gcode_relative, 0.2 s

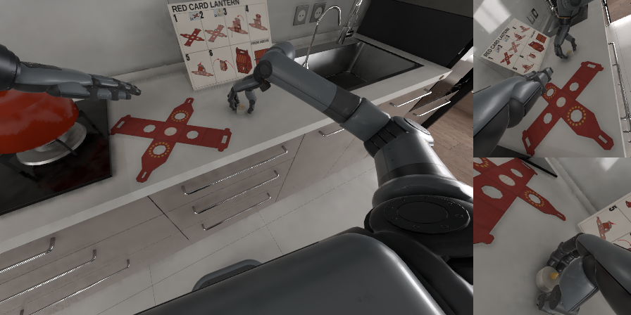R 639 -217 886, 1 -1 -100, 70 71 0, 46, tips 17 16 123, 26 77 124, 6 80 124, -16 81 121. L 485 162 1047, 0 0 -100, -68 73 0, 28, tips 58 -103 74, 33 -143 96, 6 -153 101, -22 -144 97. Base. Camera 119 -23 1295, 58 -19 -79, -31 -95 0

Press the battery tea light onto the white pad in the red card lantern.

T1 G91 G1 X0.0 Y0.0 Z0.0 A0.0 B0.0 C0.0 S50.3
T1 M100 (thumb) 0.2 -1.1 0.0
T1 M100 (index) -0.4 1.1 0.5
T2 G91 G1 X0.0 Y0.0 Z0.0 A0.0 B0.0 C0.0 S28.2
